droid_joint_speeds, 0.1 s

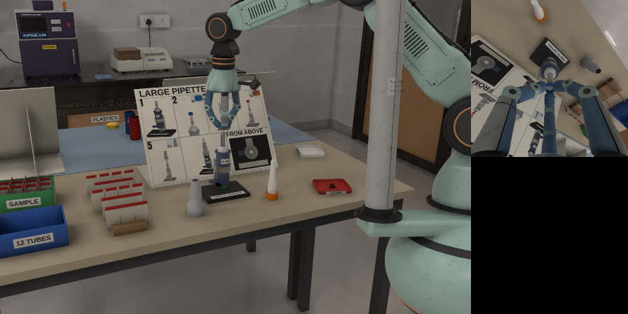R joints -59 35 74 -9 66 -62, 301 501 209, 1 1 -100, -56 83 0, 13, tips 0 -14 146, 14 7 146, -11 7 146. Torso joints 220. Base. Camera -902 531 555, 94 -5 -35, -5 -100 1

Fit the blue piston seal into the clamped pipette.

[0.01, 0.03, 0.04, -0.01, -0.07, 0.01, 1.00, 0.000, 0.000, 0.000, -0.006, 0.021, 0.006, -0.014, -0.003, 0.004, 0.000, 0.000, 0.000, 0.00]
